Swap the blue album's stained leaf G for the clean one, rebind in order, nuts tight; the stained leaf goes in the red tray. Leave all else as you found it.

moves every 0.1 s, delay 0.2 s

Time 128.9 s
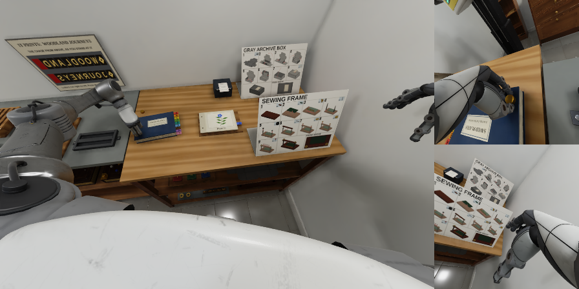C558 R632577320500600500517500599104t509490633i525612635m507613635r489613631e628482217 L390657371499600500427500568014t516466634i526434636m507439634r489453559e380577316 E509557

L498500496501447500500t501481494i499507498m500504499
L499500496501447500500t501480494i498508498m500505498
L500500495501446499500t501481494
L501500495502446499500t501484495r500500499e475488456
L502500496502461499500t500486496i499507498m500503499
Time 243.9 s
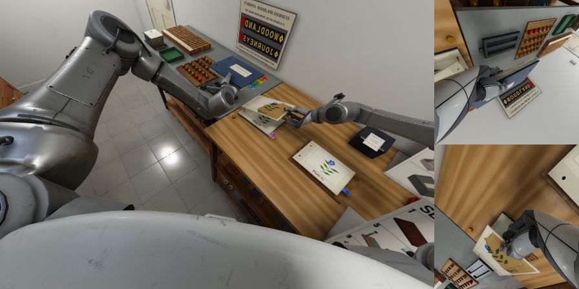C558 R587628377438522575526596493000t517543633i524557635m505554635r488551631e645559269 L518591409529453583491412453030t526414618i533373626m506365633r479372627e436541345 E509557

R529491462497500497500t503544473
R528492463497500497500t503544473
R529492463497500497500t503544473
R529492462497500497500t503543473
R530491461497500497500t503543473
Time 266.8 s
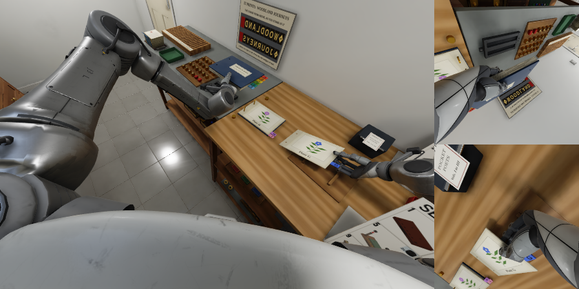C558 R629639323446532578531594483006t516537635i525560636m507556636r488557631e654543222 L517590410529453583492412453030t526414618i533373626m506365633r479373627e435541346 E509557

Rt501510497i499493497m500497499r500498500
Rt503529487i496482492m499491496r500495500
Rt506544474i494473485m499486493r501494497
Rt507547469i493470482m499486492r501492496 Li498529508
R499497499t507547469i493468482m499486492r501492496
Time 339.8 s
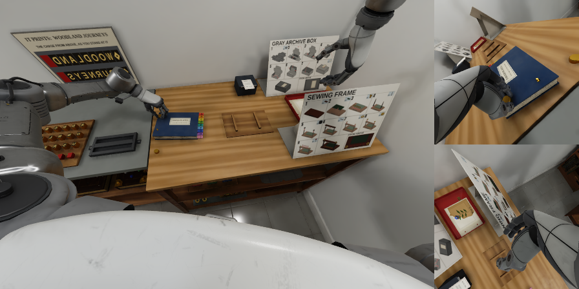C558 R592568371473576559546564438060t512513634i525588635m507589636r489589631e629502282 L422644389500600501403500523012t516463633i526437634m507433634r489456566e380563321 E509557

L501500500499552502500t500492498i499500500m500506499r500499497
L502500500500552502500t499501500i500496501m501502500r500499497
L503500499500552502500t499502500r500499499
L503500499499552502500t499499500i500499501m500503500r500500502
L502501499499552501500t500491498i500503500m500504499
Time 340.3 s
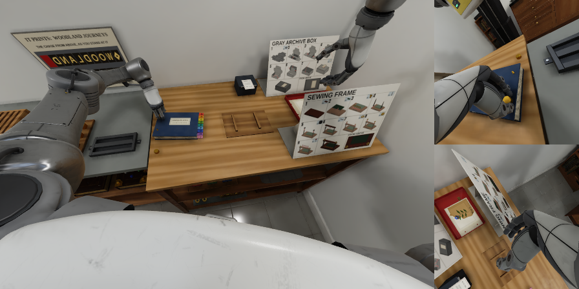C558 R592568371473576559546564438060t512513634i525588635m507589636r489589631e629502282 L422644389501600501463499593017t516467634i525434635m507433635r489455561e404564336 E509557

L501501499499552501500t501482495i499508498m500508497
L500501498500552502500t502476492i499511496m500510496r500499499e513478509
L501501498500552501500t501481494i499508497m499507497r500499498
L501501498500552501500t501484495i499507498
L501500498500552501500t500487496i499506498m500505498r500499498
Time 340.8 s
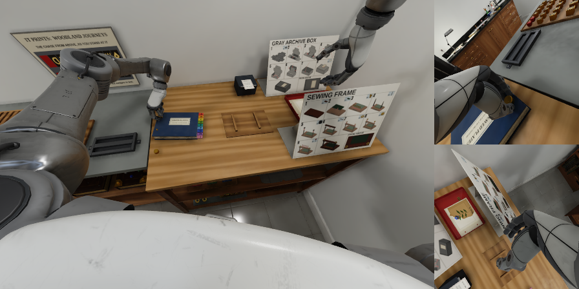C558 R592568371473576559546564438060t512513634i525588635m507589636r489589631e629501282 L422644389500600501547499588015t516466634i526434635m507435635r489455563e412557340 E509557

L501500498499553500500t500488497i499506499
L501501498499552500500t500489497m500504498
L500501498500552501500t500489497i499506498e490475495
L500501498500552501500t500491498i499505499m500504499
L501501497499552500500t500493498i500504499m500503499
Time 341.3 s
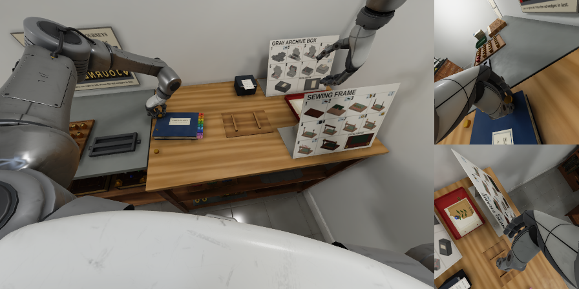C558 R592568371473576559546564438060t512513634i525588635m507589636r489589631e629502282 L422644390500600501600500503016t516466634i525433635m506434635r489453561e406539339 E509557

L500501497499552500500t499494499
L500501497500552500500t499495499i500504499
L500501497500552500500t499496499i499503499m500503499r500501501e476487484
L500501497500552500500t499498499i499502499m500503499r500501502
L499501497500549500500t499499499m501502499r500501503
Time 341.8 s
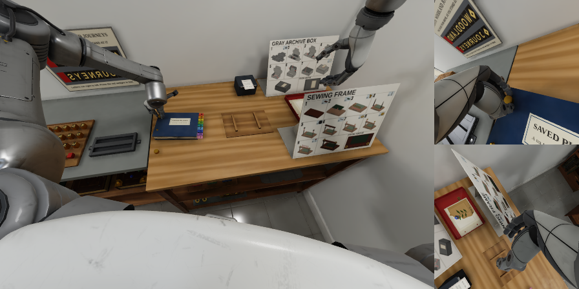C558 R592568371473576559546564438060t512513634i525588635m507589636r489589631e629502282 L423644389500600500560501420016t516465634i526433635m506433636r489454561e394528332 E509557

L499501496500531500500t499498499i499503499r500501503
L500501497500512500500t499493499i499505499m500504499
Lt500487497i499509498m500507498
Lt501480494i498513496m499510496r500500499
Lt501485495i499510497m500508497
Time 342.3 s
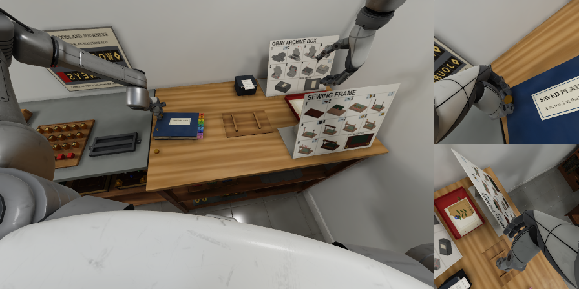C558 R592568371473576559546564438060t512513634i525588635m507589636r489589631e629502282 L423644389499600501517501401017t516466634i525432635m507433636r489455564e388526326 E509557

L501501497500499499500t500496499i499503499m500502499
L501500498499498499500t500501500i500499500m500499500r500500501
L501500498499497499500t500502500i499498500m500499500
L501499498500493500500t500502500m500499500
L501497498500475500500t500502500i500498500m500498500
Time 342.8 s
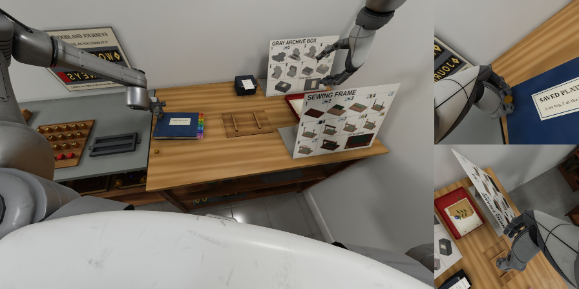C558 R592568371473576559546564438060t512513634i525588635m507589636r489589631e629502282 L423644389500600500520500402018t516466634i526432635m506433635r489455564e387525326 E509557

L502495498500456500500t499503500i500497500m500496500
L502494498499447500500t499506500i500494500m500492500r500501502
L502495499499445500500i500495500r500501504
L501497500500445501500i500497500m500496500r500501505
L500499500499445501500r500501504e532521519
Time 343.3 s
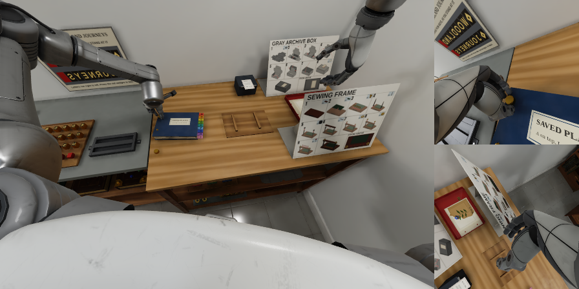C558 R592568371473576559546564438060t512513634i525588635m507589636r489589631e629502282 L423642389501600500576499434029t515471634i525426636m506426636r489456566e393529331 E509557

L500499499499445500500m500501499r500500503
L500499499500445500500
L500499499500445501500r500500501
L499500499499445500500
L499500499499445500500
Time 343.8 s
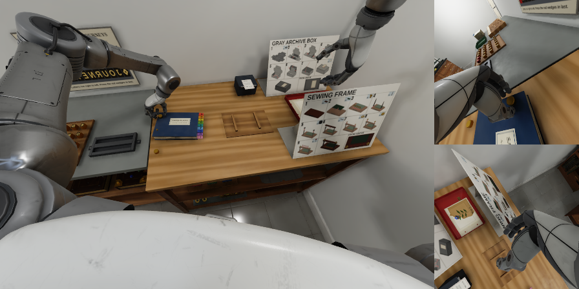C558 R592568371473576559546564438060t512513634i525588635m507589636r489589631e629501281 L423642389501600500595499531032t515473634i525424636m506425635r489456571e406540339 E509557

L499500499500446500500
L499500499500446500500
L498499498500446500500
L499499498501446500500
L498500498501446500500
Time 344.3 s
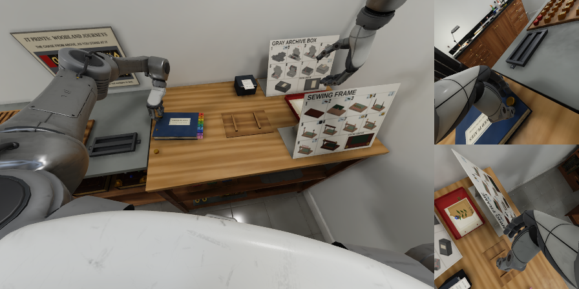C558 R592568371473576559546564438060t512513634i525588635m507589636r489589631e629501281 L423642389500600499511501599032t515473634i525424636m506425635r489457571e411559339 E509557

L498500497501446499500
L498499497501446499500
L499499497500446499500
L499499497501446499500e451495468
L500500497501445500500
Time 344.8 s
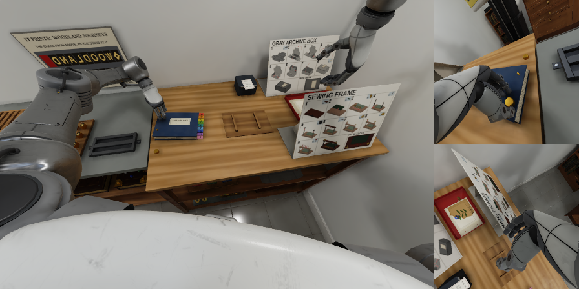C558 R592568371473576559546564438060t512513634i525588635m507589636r489589631e629501281 L422642388500600499421500562032t515473634i525424636m506425635r489457571e392564329 E509557

L501500497501445500500
L501502498501445499500
L501502498502449499500
L501501498502468499500
hold
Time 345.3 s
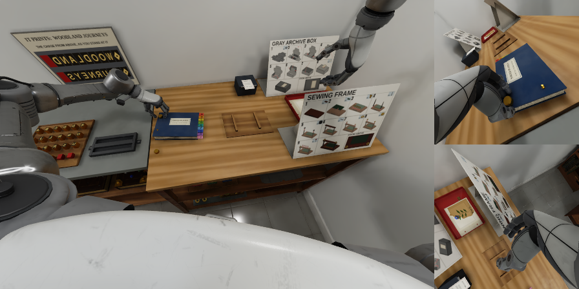C558 R592568371473576559546564438060t512513634i525588635m507589636r489589631e629502282 L422644388500600498403499475032t515473634i525424636m506425635r489457571e373558314 E509557

hold
L502499499501500500500
hold
hold
L501499499501501501500t500499500i500502500m500501500
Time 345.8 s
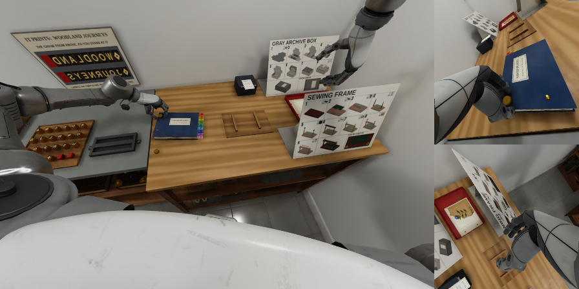C558 R592568371473576559546564438060t512513634i525588635m507589636r489589631e629502282 L423644388501600499410500457032t515473634i525425635m506425635r489457571e368556309 E509557

L501500500t501496500i500505500m500504500
L501500500501500501500
Li500506500m500504501
Lt500497501i500506500m500504501
Lm500504500
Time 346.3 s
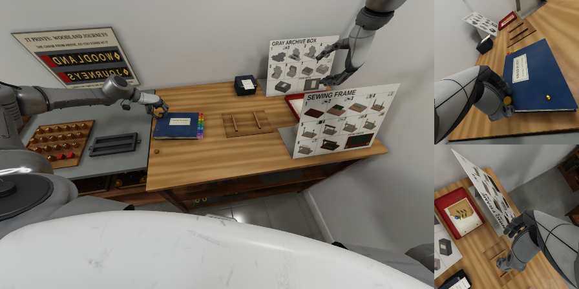C558 R592568371473576559546564438060t512513634i525588635m507589636r489589631e629502282 L423644389500600501410500457025t515470634i526428636m506429635r489457571e368556310 E509557

Lt501497500
Lt501492497i499506498m500505498r500500499
Lt501497499i500502499m501501499r499500500
Lm501501500r500500501
L500500498500504500500t500494499i500503499m500503499r500499500
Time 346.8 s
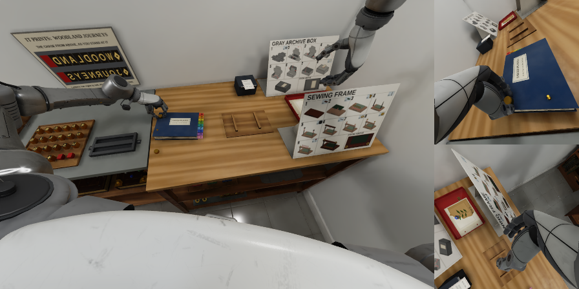C558 R592568371473576559546564438060t512513634i525588635m507589636r489589631e629502282 L423644389500600501410500457018t516467634i526433635m507432635r489457571e368556310 E509557

L500501499500521500500t501485496i499508498m499508497r500500497
L500501499500540501500t502476492i498512496m499513495
L500501499499550501500t502479492m500512495r500500497
L501500500499552501500t501484495i498507498m500509497r500500497
L501500500499552501500t500492498i499503500m500504499r500500497
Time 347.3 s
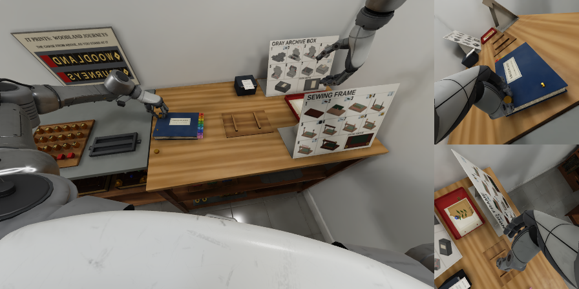C557 R592568371473576559546564438060t512513634i525588635m507589636r489589631e629502282 L422644389500600501400500496014t516465634i526435635m506433635r489456569e373559314 E509557

L501500499500552501500t500493498r500500497
L501500499500552502500t500494499i500503500m500503499r500499497
L501501500500552502500t500495499i500502500m500502499r500499497
L501501500499552502500t500496499i500501500r500499498
L502501499500552502500t500497499i500500499m500501499r500499500
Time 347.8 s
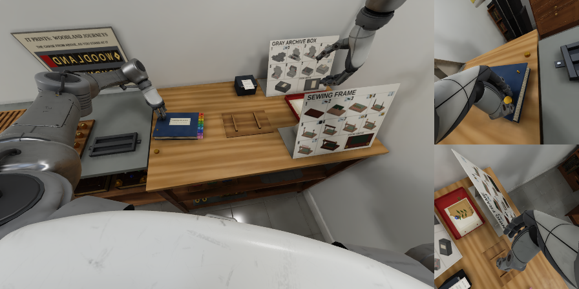C558 R592568371473576559546564438060t512513634i525588635m507589636r489589631e629502282 L422644389501600501439500579016t516467634i525435635m506433635r489456564e396565332 E509557

L502501499500552502500t500498499r500500502
L501501499500552502500i500501500r500501503e521482511
L501500499500552501500t500496499i500503500r500501503
L500500499500552501500t500491498i499505499m500504499
L500501499500552501500t501484496i499509497m500507498r500499499
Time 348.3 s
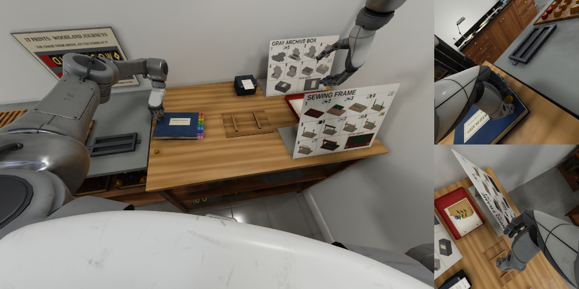C558 R592568371473576559546564438060t512513634i525588635m507589636r489589631e629502282 L423644389500600501530499595018t516467634i526433635m506433635r489456565e411559340 E509557

L500501499500552501500t501484495i499510497r500499497
L500500499500551501500t501487496i499508498m500505498
L500500499500552501500t500492498i499505499m500502499r500499497
L500500499500552500500t499501500i499501499m500498500r500499497e489475495
L500500499500551500500t499501500r500500501
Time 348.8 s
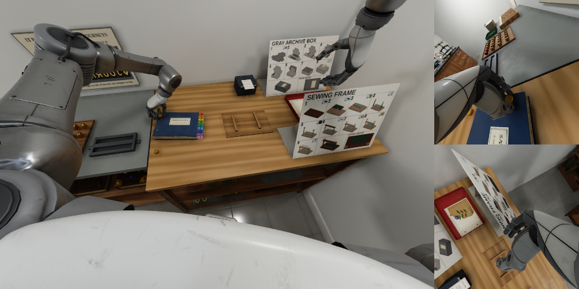C558 R592568371473576559546564438060t512513634i525588635m507589636r489589631e629502282 L423644389499600501598501520016t516465634i526433636m506434635r489455563e407542340 E509557

L501500498500551500500r500501504
L501500497499551500500t500496499i499505499m500503499r500502505
L500500497500550500500t501488497i499510498m500508498
L500500497500551500500t502478492i498516495m500513495r500500499
L500500497500551500500t502475490i498517494m500513494r500499497e478488484
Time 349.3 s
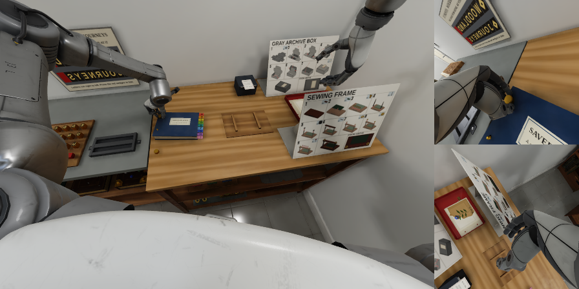C558 R592568371473576559546564438060t512513634i525588635m507589636r489589631e629502282 L423644389499600500573501431017t516465634i525432635m506433635r489456566e396530333 E509557

L501501497500547500500t501481493i498513496m500510495e479492484
L501500497500530499500t500490497i499508498m499506498r500499497
Lt499495499i499506499m499503499r500499497
Lt499499500i499504499m500502499
Lt499500500i499503499m500501499r500499500
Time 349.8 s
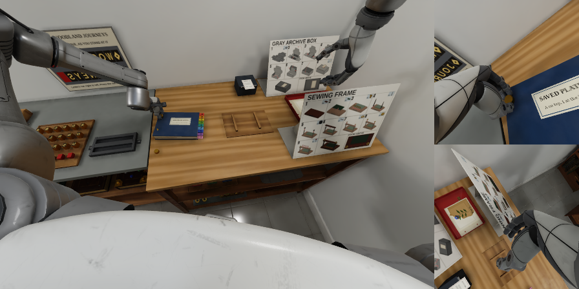C558 R592568371473576559546564438060t512513634i525588635m507589636r489589631e630502282 L423644389499600501516501401015t516464633i526432636m507433635r489455562e387526326 E509557

Lt499500500r500500501
L501500498499497500500i500501500m500501500
L501500498499496499500i501500500m500501500r500501500
L501499498499495499500m500501500r500500499
L501499499499492500500t500501500i500499500m500500499
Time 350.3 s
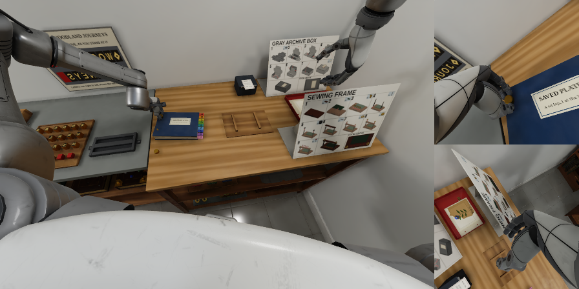C558 R592568371473576559546564438060t512513634i525588635m507589636r489589631e629502282 L423644389500600500518500402019t516466634i526431636m506431636r489454562e387526326 E509557

L502497499499474500500m500500499
L502495499500455500500t499504500i499497500m500498500
L502495499500447501500t499507500i499493500m500494500r500501503
L502496500500445501500m500493499r500501506
L501497500500444501500i500497499m500496499r500501506
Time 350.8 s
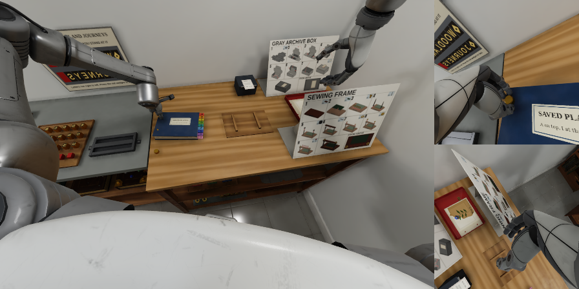C558 R592568371473576559546564438060t512513634i525588635m507589636r489589631e629502282 L424643389501600499560499420023t515468634i526429636m506429636r489454561e391527330 E509557

L500499499500445501500r500501506e531521518
L500499500500445500500m500501500r500501505
L499499500500444500500
L499499499499445500500
L499499499499445500500
